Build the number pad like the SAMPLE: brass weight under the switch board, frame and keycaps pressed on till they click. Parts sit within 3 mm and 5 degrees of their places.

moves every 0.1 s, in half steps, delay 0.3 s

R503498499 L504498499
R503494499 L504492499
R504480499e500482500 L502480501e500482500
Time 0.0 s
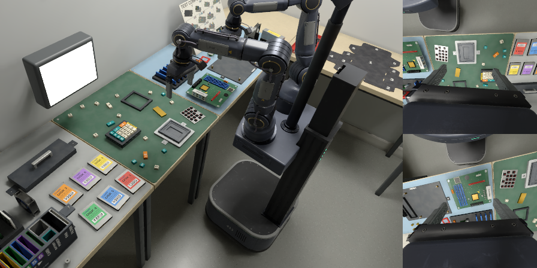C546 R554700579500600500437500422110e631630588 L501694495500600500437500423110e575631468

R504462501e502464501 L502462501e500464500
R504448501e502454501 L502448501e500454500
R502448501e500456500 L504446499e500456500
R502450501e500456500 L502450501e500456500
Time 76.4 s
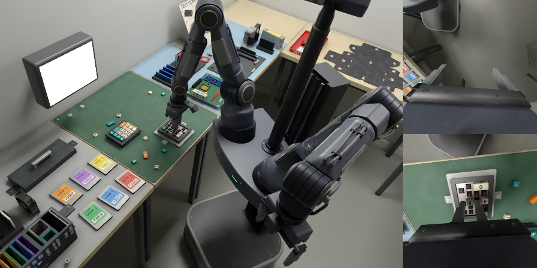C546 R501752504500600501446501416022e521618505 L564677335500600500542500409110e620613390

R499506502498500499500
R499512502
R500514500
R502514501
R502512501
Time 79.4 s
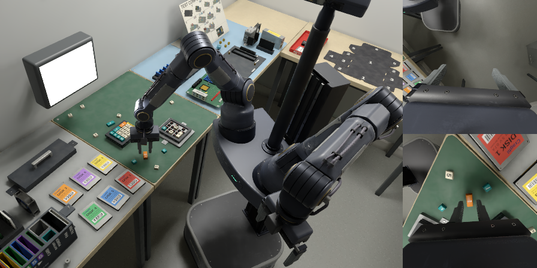C546 R471756466500600500402500481030e513631468 L564677335500600500542500409110e620613390

R501518503
R503528503
R503528503
R501522503
R499512502499500502500
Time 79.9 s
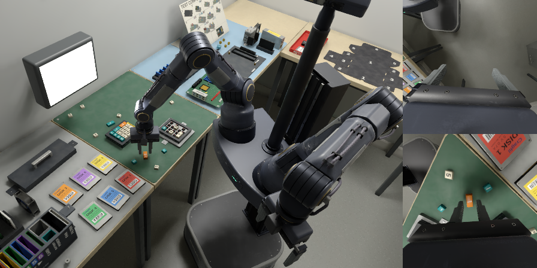C546 R471758466500600500402500481030e512632468 L564677335500600500542500409110e620613390

R499506502499500502483
hold
hold
hold
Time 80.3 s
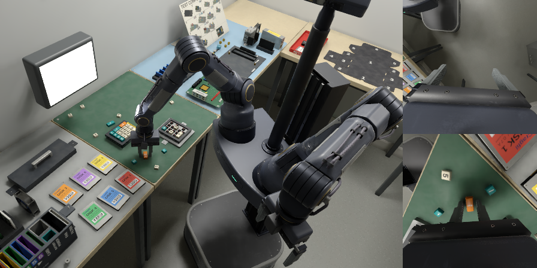C546 R471763466500600500402500481030e509635467 L564677335500600500542500409110e620613390

hold
hold
hold
hold
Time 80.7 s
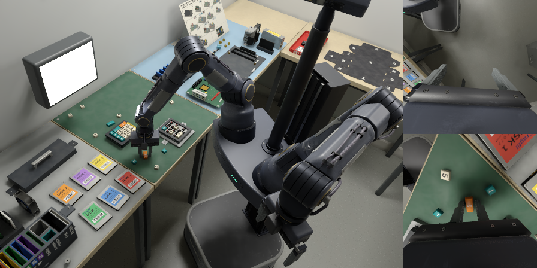C546 R471763466500600500402500481020e508636467 L564677335500600500542500409110e620613390

R502492501500500500495
R502480501
R506460506500496500500
R515440518500492500500
R533436534500482500500
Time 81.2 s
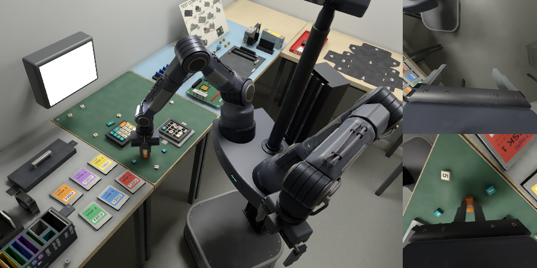C546 R471762466500600500402500481017e509635467 L564677335500600500542500409110e620613390

R552450553500470500500
R569470571500458500500
R581488586500450500500
R588498592503446499500
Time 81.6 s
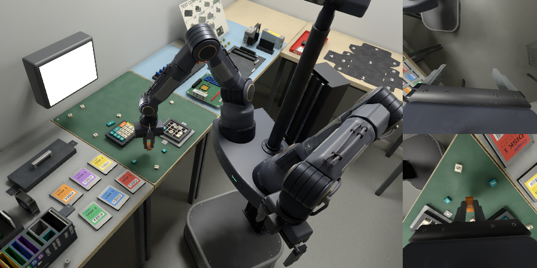C546 R476751471499600500404499472017e516627472 L564677335500600500542500409110e620613390

R593500596503444499500
R586502589502448501500
R575504579500454500500
R561506564501462498500
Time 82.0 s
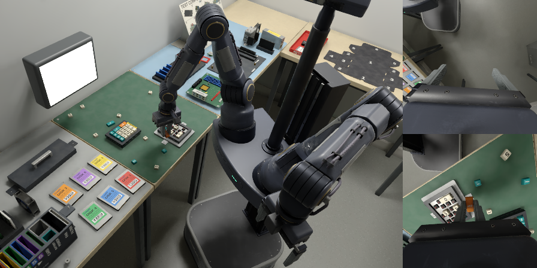C546 R493748488500600500421500439017e523618489 L564677335500600500542500409110e620613390

R539506542503476499500
R522508524502488501500
R510510509
R503508503500498500500
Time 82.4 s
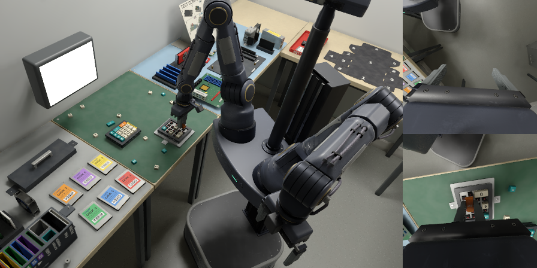C546 R508749503500600499443500418017e527615505 L564677336500600500542500409110e620613390

hold
hold
hold
R502508501500502500500
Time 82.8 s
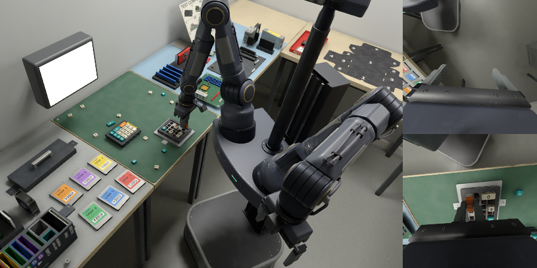C546 R510751505500600500446500416017e526616506 L564677335500600500542500409110e620613390

R502516501
R502518501
R500516500
R502510501
R502506501500500500510
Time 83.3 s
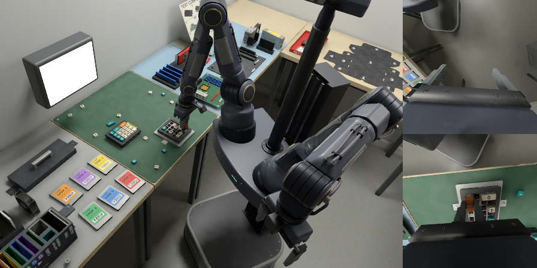C546 R510753505500600500446500416017e523617505 L564677335500600500542500409110e620613390

R502502501500500500505
hold
hold
R502498501
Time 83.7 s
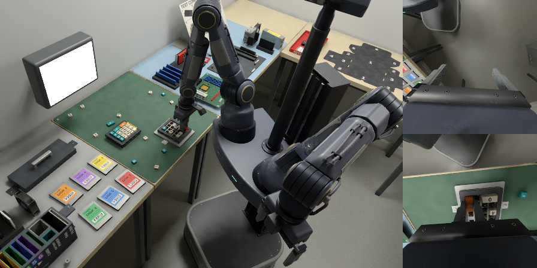C546 R510755504500600500446500416017e519619505 L564677335500600500542500409110e620613390

R502488501500500500497
R501480503
R502484501
R502492501
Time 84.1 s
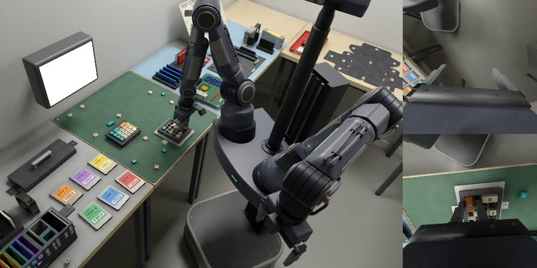C546 R509755504500600500446500416027e519619505 L564677335500600500542500409110e620613390

hold
hold
hold
hold
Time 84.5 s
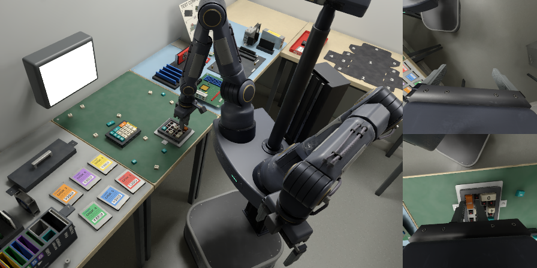C546 R510752504500600500446500416024e523617505 L564677335500600500542500409110e620613390

hold
R501498503498500499483
R501500503
R501504503
R502510501
R502516501
R501518503
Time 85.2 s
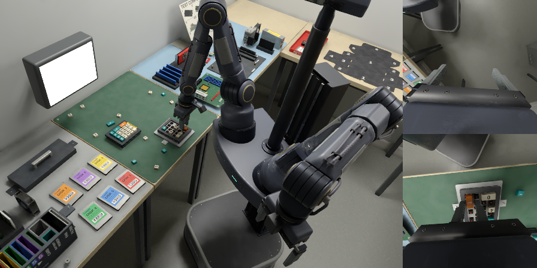C546 R509752504500600500446500416024e523617506 L564677335500600500542500409110e620613390

R501516503
hold
hold
R501498503
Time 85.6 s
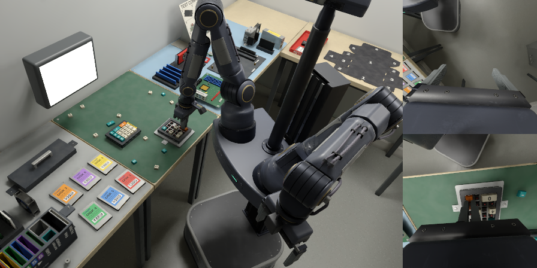C546 R509754504500600500446500416004e520618506 L564677335500600500542500409110e620613390

R501482504500500500526
R498472514500502500500
R493474527500504500500
R484480554500508500500
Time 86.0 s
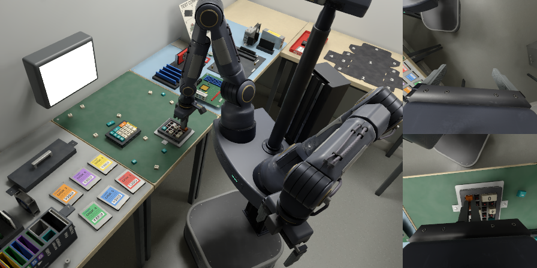C546 R509754504500600500446500416004e521618506 L564677335500600500542500409110e620613390

R474488580500510500500
R466494605500514500500
R463498614500516500500
R462498622500516500500
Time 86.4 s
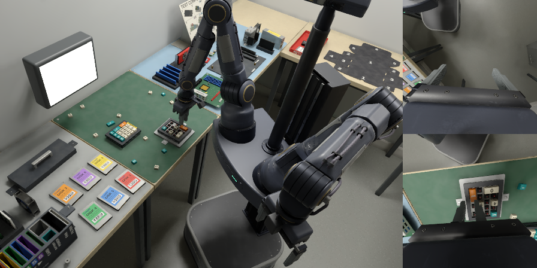C546 R508749510500600500443500417027e528615511 L564677335500600500542500409110e620613390

R463500620502516501500
R466506609502514501500
R469514595502512501500
R478530567500510500500
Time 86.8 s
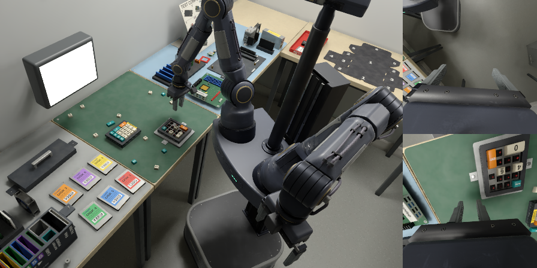C546 R500748533500600499435499424030e528617522 L564677335500600500542500409110e620613390

R488542542
R496534520
R500516506
hold
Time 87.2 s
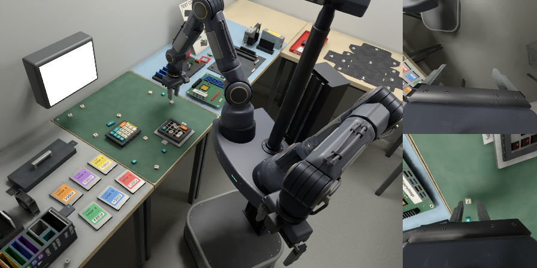C546 R494751553501600499428500430030e519623528 L564677336500600500542500409110e620613390

hold
hold
hold
hold
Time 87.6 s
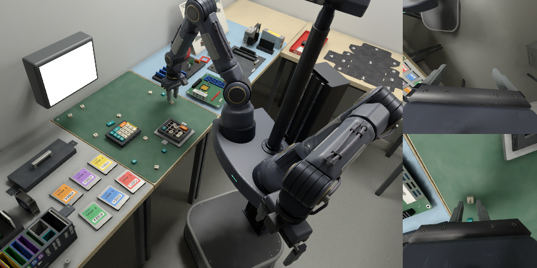C546 R493756555501600499428500431030e515627531 L564677336500600500542500409110e620613390

hold
hold
R503500499
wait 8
R499512502502502501500
R497524501
R500530500
R500524500
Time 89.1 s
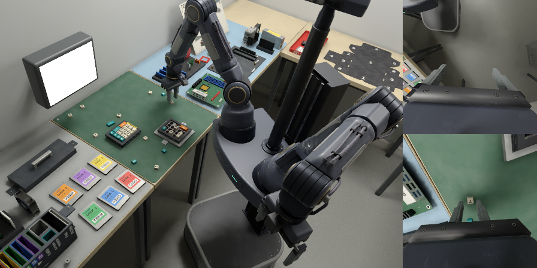C546 R494756555500600499428500431030e515627530 L564677336500600500542500409110e620613390

R502516501
R502508501502500501482
R502504501
hold
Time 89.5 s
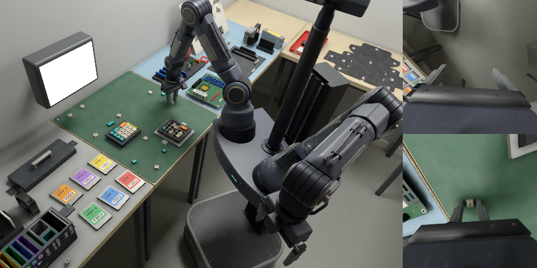C546 R493762555500600500427500431030e511630532 L564677336500600500542500409110e620613390

hold
hold
hold
R502496501
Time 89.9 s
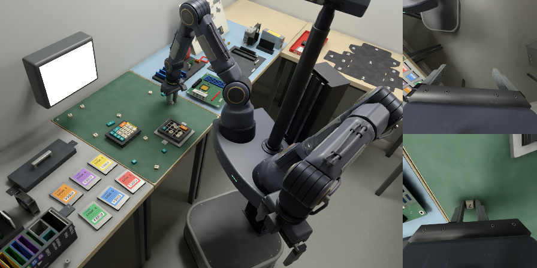C546 R493763555500600501427501431019e510631533 L564677336500600500542500409110e620613390

R502486501
R501472496
R502450486499498502500
R502434469499496502500
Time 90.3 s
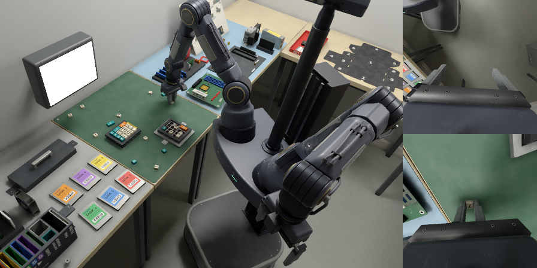C546 R493763555500600501427501431017e510631532 L564677336500600500542500409110e620613390

R501440439498492499500
R502460412499490497500
R499480388501486498500
R499492374500484500500
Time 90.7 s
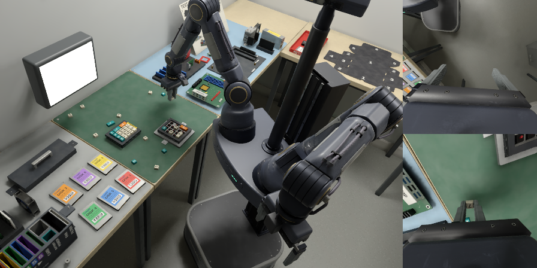C546 R493752551499600501429500430017e517624528 L564677336500600500542500409110e620613390

R500498365500484500500
R500500365498484499500
R499502380497484501500
R501502395497486501500
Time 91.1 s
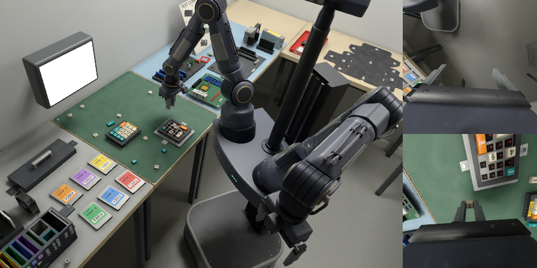C546 R492748527500600501436501423017e523618518 L564677336500600500542500409110e620613390

R501504427500492500500
R500508454500496500500
R500508481
R501508496497498501500
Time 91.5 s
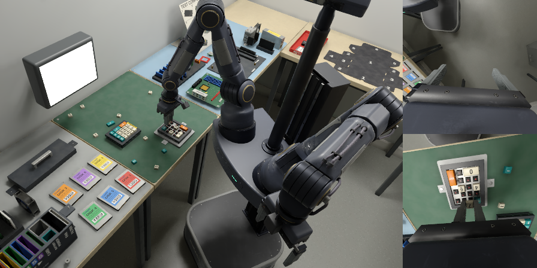C546 R492749503500600501444501417017e522617504 L564677335500600500542500409110e620613390

hold
hold
hold
R501506503
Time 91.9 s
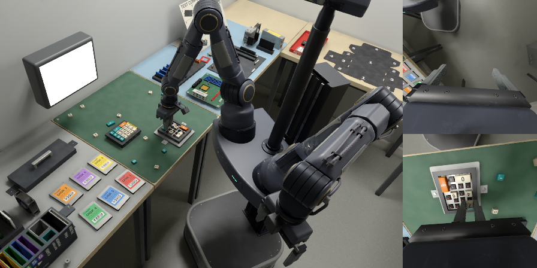C546 R492750499500600501446500416017e520618500 L564677335500600500542500409110e620613390

R501512503501498498500
R501512503
R502510501
R502506501
R501504503500500500510
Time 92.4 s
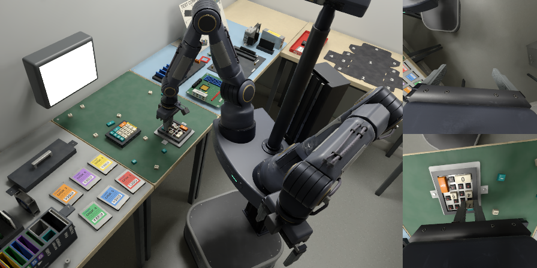C546 R492752499500600500446500416017e518619500 L564677335500600500542500409110e620613390

hold
R502500501500500500507
R502494501
R502490501
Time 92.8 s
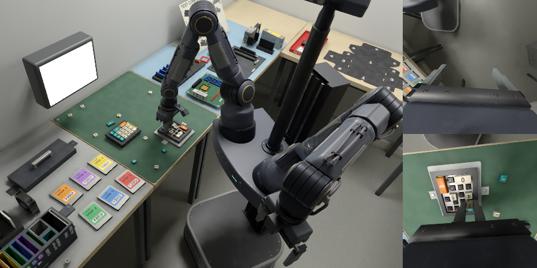C546 R492754499501600501447501415017e516621499 L564677335500600500542500409110e620613390

hold
R502496501
R502496501
hold
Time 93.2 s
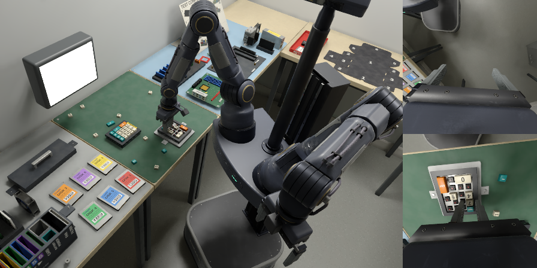C546 R492753499501600501447501415024e517620499 L564677335500600500542500409110e620613390

hold
R501500503
hold
R502500501497500501483
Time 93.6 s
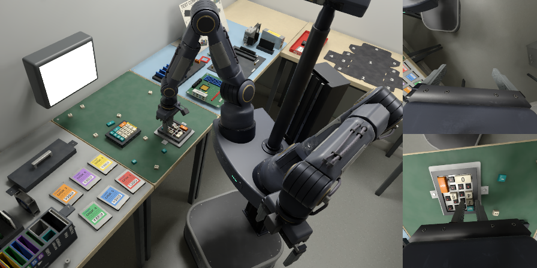C546 R492752499501600501447501415024e517620499 L564677335500600500542500409110e620613390

R502498501
R501500503
R501504503
R501510503
R501514503
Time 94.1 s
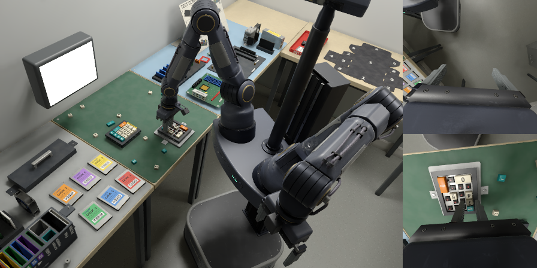C546 R492752499500600500447500415024e517620500 L564677335500600500542500409110e620613390

R502514501
R502512501
hold
hold
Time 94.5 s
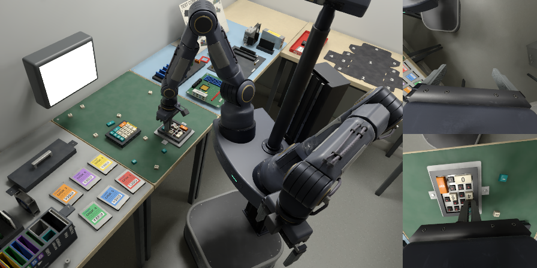C546 R492754499500600500447500415005e516621500 L564677335500600500542500409110e620613390

R504496501
R502482501500502500525
R490474497
R475474492499506502500
R449480481500512500500
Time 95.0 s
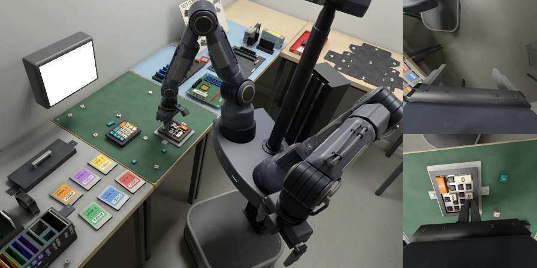C546 R492754499500600500447500415005e516621500 L564677335500600500542500409110e620613390

R429488472500516500500
R418500467500518500500
R421512470500518500500
R440528478500514500500
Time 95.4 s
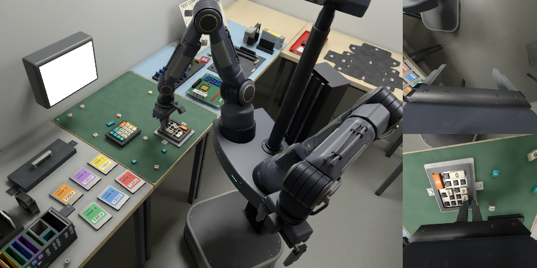C546 R486749497500600500443500418016e519619499 L564677335500600500542500409110e620613390

R463540486499510502500
R485532495
R496518499
hold
